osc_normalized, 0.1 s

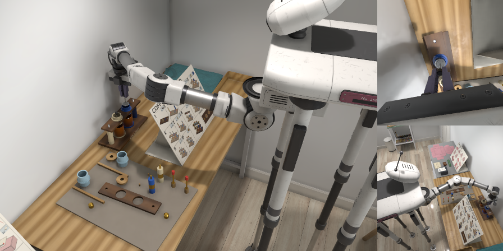R 863 -204 203, -1 -1 -100, -99 14 0, 11. Base. Camera 217 1004 1126, 20 -74 -64, -96 -28 1

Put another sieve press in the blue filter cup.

[-0.002, 0.000, -0.036, 0.000, 0.000, 0.000, 0.99, 0.000, 0.000, 0.000]
